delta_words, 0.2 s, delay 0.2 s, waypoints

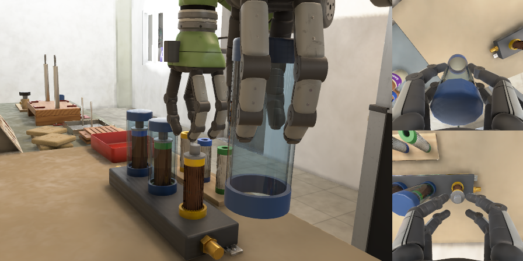R 1 112 546, 1 100 0, 53 0 -85, 31, tips 18 -24 147, 18 24 147, -18 24 147, -18 -24 147. L 57 49 286, 0 100 0, -1 0 100, 35, tips 19 25 145, 18 -26 145, -18 -26 146, -18 26 145. Base. Camera 300, 1 21 98, 100 -3 0

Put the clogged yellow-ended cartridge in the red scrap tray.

R away 2 tipaway 0 close 1t500500500i500500500m500500500r500500500 L up 2 away 2 tipaway 0 close 15t499462480i501555462m502555462r502446463 B500500500
